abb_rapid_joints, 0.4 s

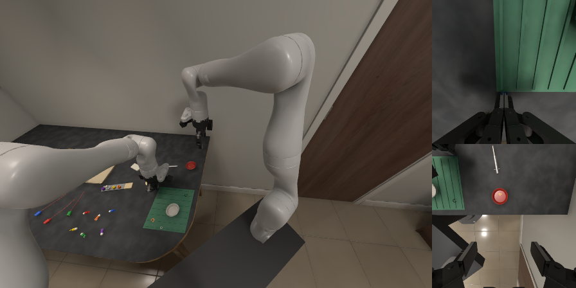R joints 7 18 2 91 -1 71 44, 489 -285 213, 0 0 -100, 76 -65 0, 85. L joints 43 45 5 82 4 53 88, 500 0 27, 8 9 -99, -77 64 0, 0. Camera 12 -46 709, 59 -40 -70, -56 -83 0
T_ROB_R: MoveAbsJ [7.3,18.4,2.0,90.7,-0.6,70.8,44.4], vmax, fine, tool0;
T_ROB_R: g_MoveTo 85.0;
T_ROB_L: MoveAbsJ [43.0,44.9,4.5,82.2,4.3,52.9,87.7], vmax, fine, tool0;
T_ROB_L: g_MoveTo 0.0;

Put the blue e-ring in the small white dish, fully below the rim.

T_ROB_L: MoveAbsJ [38.2,44.7,1.4,81.8,1.3,53.3,92.2], vmax, fine, tool0;
T_ROB_L: g_MoveTo 19.0;
